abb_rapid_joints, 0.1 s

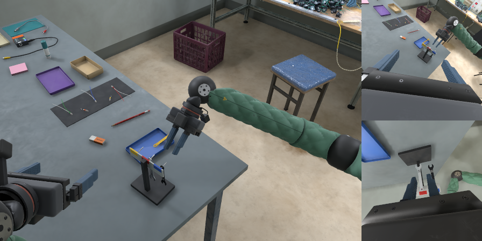R joints 67 12 -50 72 -85 86 -56, 900 124 128, -20 71 -68, -96 -28 -1, 26. L joints 52 31 13 105 72 -110 166, 780 447 383, 59 -61 -53, -70 -71 4, 110. Torso joints 528. Camera 361 462 851, 60 -41 -69, -57 -82 0
T_ROB_R: MoveAbsJ [67.1,12.5,-50.4,71.6,-84.6,85.7,-55.8], vmax, fine, tool0;
T_ROB_R: g_MoveTo 25.9;
T_ROB_L: MoveAbsJ [51.7,30.8,12.6,105.2,72.0,-109.6,166.2], vmax, fine, tool0;
T_ROB_L: g_MoveTo 110.0;
Set_torso [528.0];

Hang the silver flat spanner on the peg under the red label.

T_ROB_R: MoveAbsJ [67.8,14.6,-49.4,73.8,-83.1,87.4,-54.7], vmax, fine, tool0;
T_ROB_L: MoveAbsJ [51.7,30.8,12.6,105.1,72.0,-109.6,166.1], vmax, fine, tool0;
